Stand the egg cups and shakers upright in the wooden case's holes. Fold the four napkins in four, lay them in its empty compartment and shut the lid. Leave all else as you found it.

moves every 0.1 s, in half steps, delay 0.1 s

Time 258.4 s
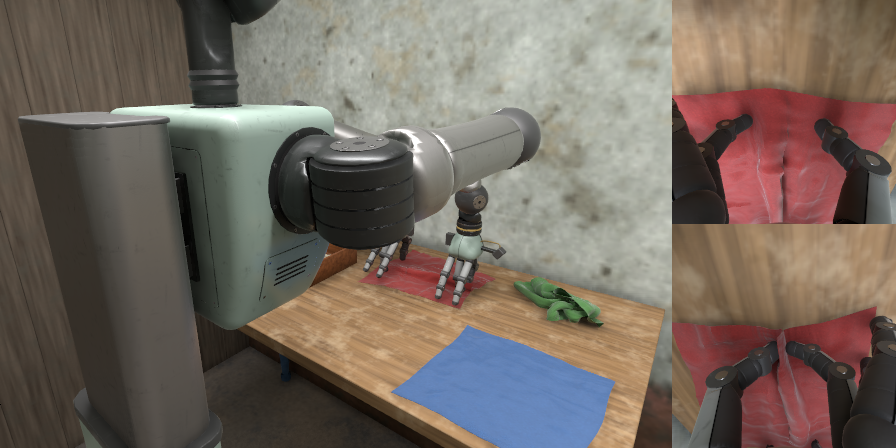C519 R580628493502600502432502427002t500489643i523590639m500509645r477590639e569526424 L540627529499599511568493573065t500542645i523398630m500459647r477397629e475525504

Ri500506496r500506496 L499508498
Ri500505496m500502501r500505497
Ri500504497r500504497
hold
Ri500502498m500503501r500502498 Lm500500501
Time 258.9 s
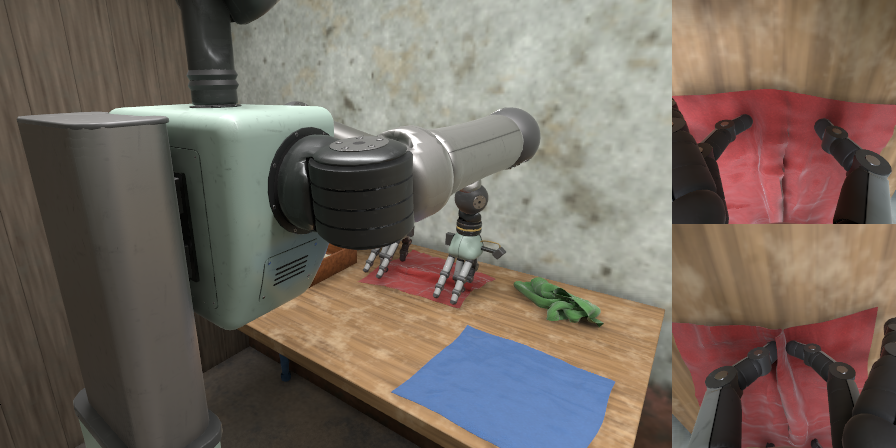C519 R580628493501600502432502427003t500489644i523598633m500509645r477599633e569526424 L540628529498599511568493573065t500542645i523398630m500459646r477397629e475525504

Rt500498501i500502499
L497508500500500500500
L497510500495500504500
Rr500504497 L499508498494500505500
Lm500499502
L499506498t500498500m500503501
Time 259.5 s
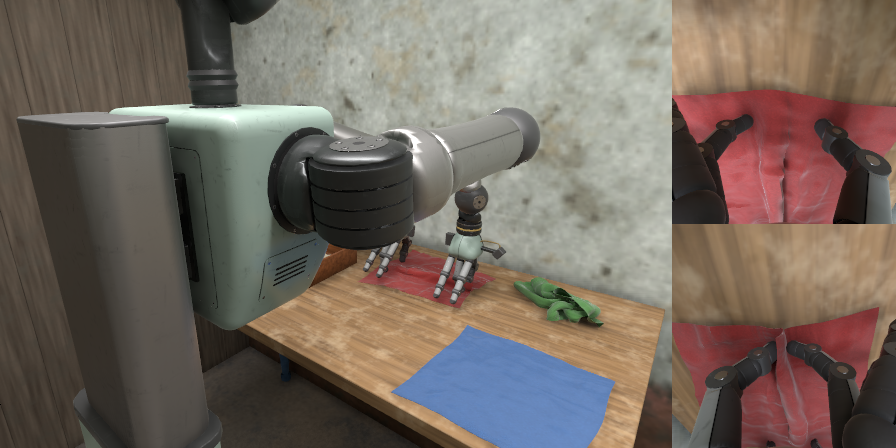C519 R580628493501600502432502427004t500488644i523601631m500510645r477598633e569526424 L540628529495600508568498573064t500542645i523398630m500460646r477397629e478527502

Lt500495500i500502501m500508500r500502502
Ri500500499 Lt500490499i500504504m500515498r500505504
Lt500485498i500506505m500523496r500507506
Ri500501499 Lt500501500i500497498m500499501r500498498
Lm500490502
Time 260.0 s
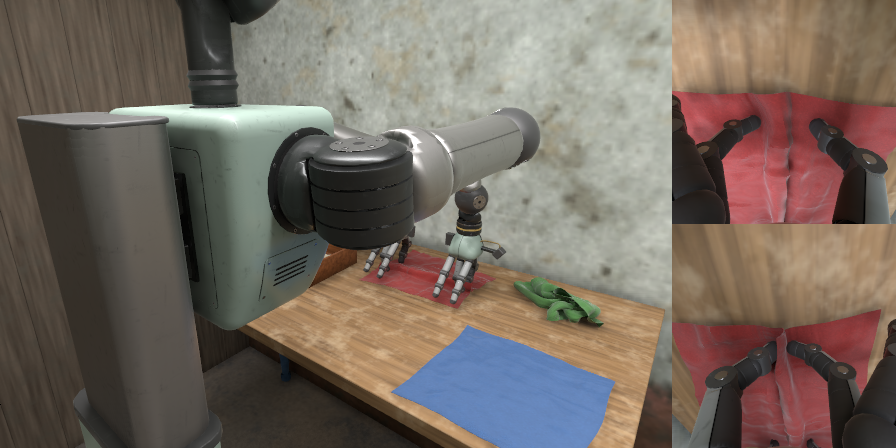C519 R580628493501600502432502427004t500488644i523600631m500510645r477602630e569526424 L540629529495600507569498573044t500534644i523401633m500472645r477402633e478527501

Lt500508501m500484503
Lt500504500m500484502
Lm500486502
Lm500487502
Lt500498500m500491502
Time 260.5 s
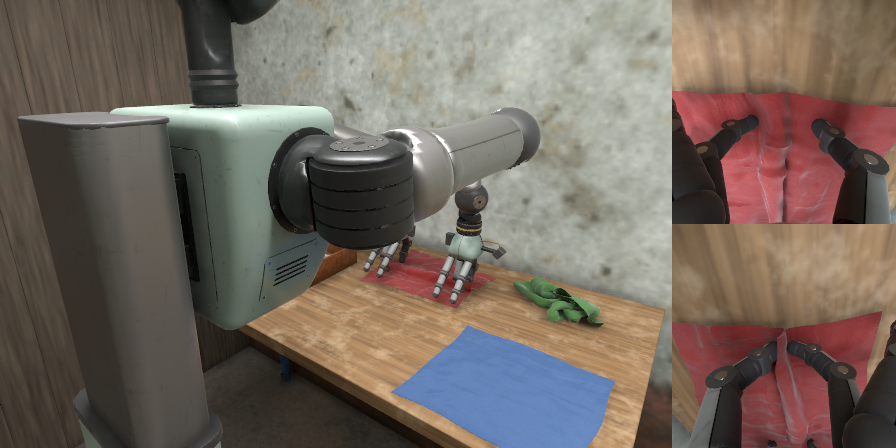C519 R580628493501600502432502427004t500488644i523601630m500510645r477602630e569526424 L540628529495600508568498573057t500539645i523398629m500465646r477398629e478527501

hold
Lm500494501
Lm500495501
Lm500496501
hold
Lt500497500m500502500
Lt500498500m500503500
Lt500492499i500503502m500513498r500503503
Lt500486497i500506505m500522495r500506505
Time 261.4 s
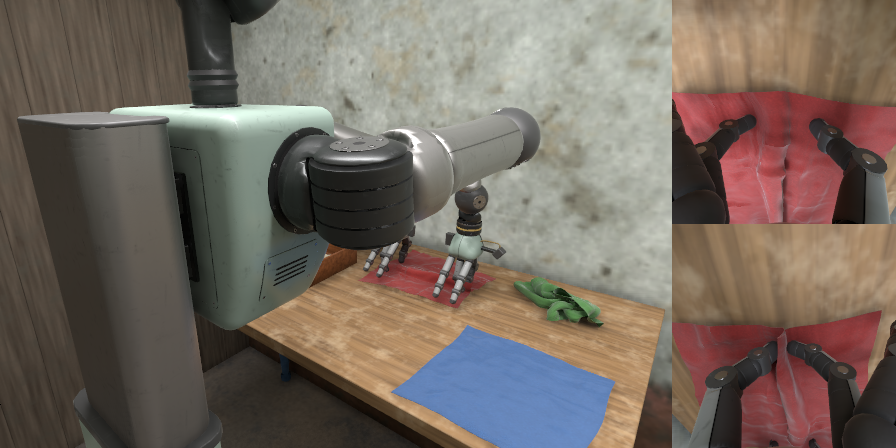C519 R580628493501600502432502427004t500488644i523601630m500510645r477602630e569526424 L540628529495600507568498573055t500536645i523397629m500463646r477397629e478527501

Lt500484496i500506505m500525494r500506505
Lt500504501i500497498m500494502r500498498
Lt500510502
Lt500514503
Lt500508501m500489502
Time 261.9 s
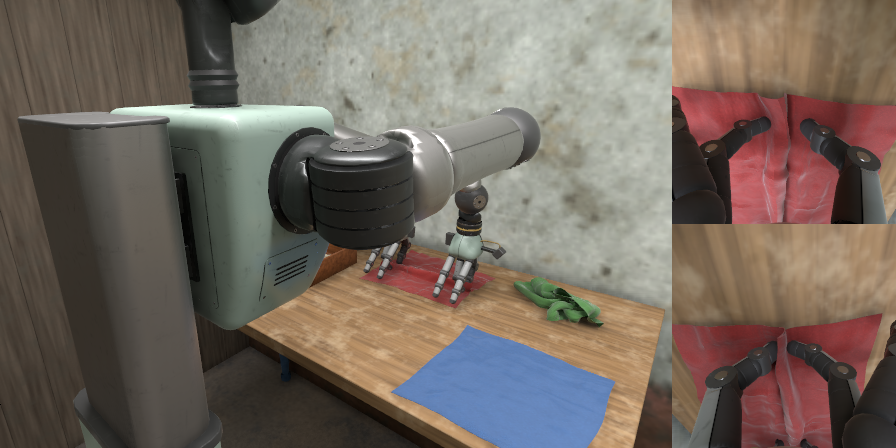C519 R580628493501600502432502427004t500488644i523601630m500510645r477602630e569526424 L540629529496600508568497573035t500529644i523399630m500476644r477400631e477527502

Lt500502500m500489502
Lm500489502
Lm500489503
Lt500497500m500497502
Lm500502501
Lt500493499i500502502m500509499r500504504
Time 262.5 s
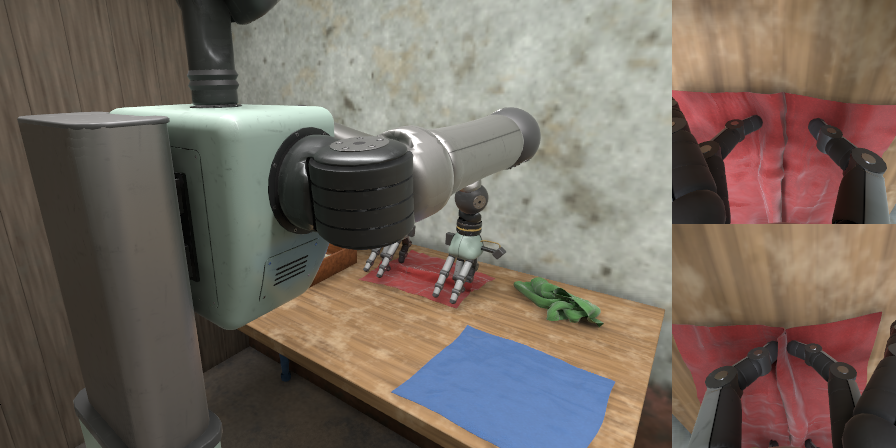C519 R580628493501600502432502427004t500488644i523601630m500511645r477602630e569526424 L540628529496600508568497573048t500535645i523398630m500470646r477398630e478527502

Lt500491498i500506505m500513497r500506505
Lt500490498i500508507m500514497r500506505
Lt500501501i500497497m500495502r500497497
hold
Lt500505502
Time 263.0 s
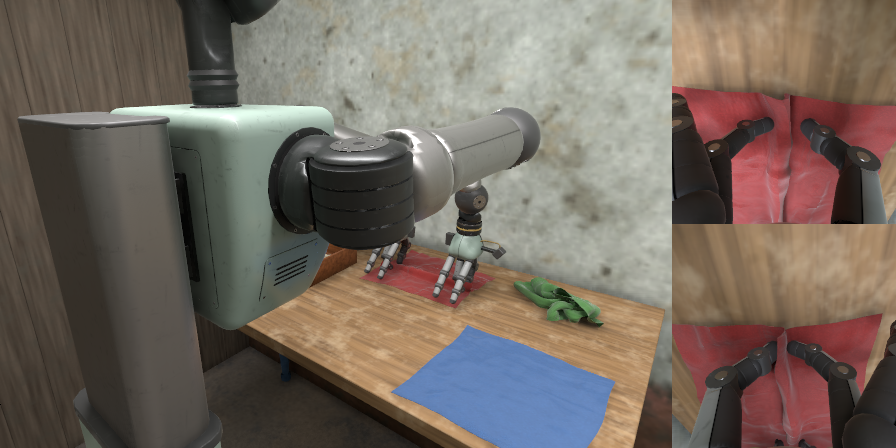C519 R580628493501600502432502427004t500488644i523601630m500511645r477602630e569526424 L540629529496600508568497573028t500527643i523404635m500481644r477403634e478527502

Li500496496m500490502
Rt500503499i500499501m500495498r500499501 Lt500500501i500496496m500492503
Rt500509496i500495504m500485493r500497503 Li500497498m500492503
Rt500516492i500494505m500475487r500494505 Lt500499500i500498498
Rt500517492i500494505m500475486r500493506 Lt500499500i500496496m500492503
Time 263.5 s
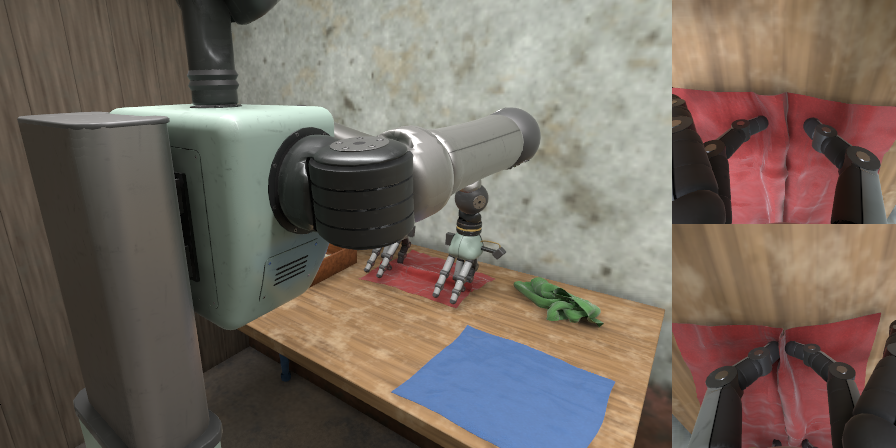C519 R580628493501600502432502427000t500490643i523600631m500508644r477601631e569526424 L540629529496600508568497573037t500530645i523401632m500476646r477398629e478527502

Ri500494505r500494505 Li500498498m500491502
Ri500493505r500494505 Li500498498
Ri500493504r500495504 Lm500490502
Ri500495504r500496503
Ri500494504 Lm500490503
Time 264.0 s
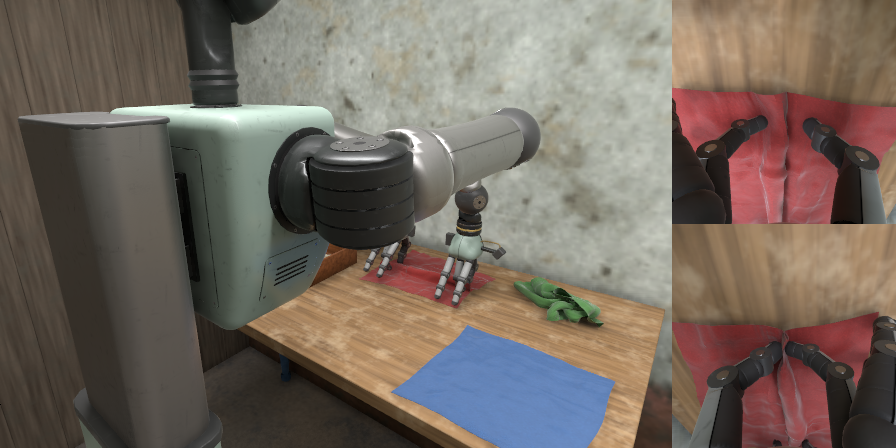C519 R580628493501600502432502427000t500491643i523590639m500507644r477592638e569526424 L540628529496600508568497573037t500529645i523398629m500475646r477398629e478527502

Ri500494504 Lt500498499m500499501
Ri500497501 Lt500494498i500502502m500505499r500502502
Lt500490497i500505504m500512497r500505504
Ri500500499 Lt500485496i500506505m500520494r500506505
Ri500496502 Lt500486496i500506505m500521493r500506505
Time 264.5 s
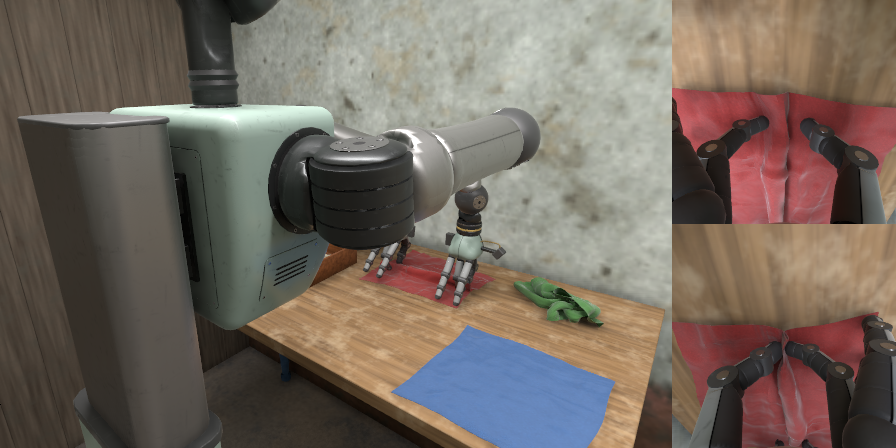C519 R580628493501600502432502427000t500491643i523583643m500507644r477590640e569526424 L540629529495600508568498573028t500525644i523399631m500479645r477399631e478527502

Ri500494503 Lt500504502i500496497m500492503r500496497
Lt500509504m500484506
Lm500484506
Lt500507503m500491503r500498498
Lt500502501m500497502
